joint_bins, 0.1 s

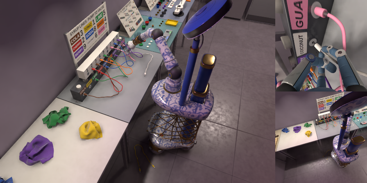R joints 35 45 -6 85 74 40 100, 661 -295 916, 72 15 -67, -68 31 -66, 19, tips 0 28 100, 9 6 147, -11 8 147. Torso joints 497. Base. Camera -143 1226 2169, 27 -62 -74, -92 -39 -1

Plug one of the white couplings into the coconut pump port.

128 128 128 128 128 128 128 7 128 128 128 128 128 128 128 128 128 128 128 128 128
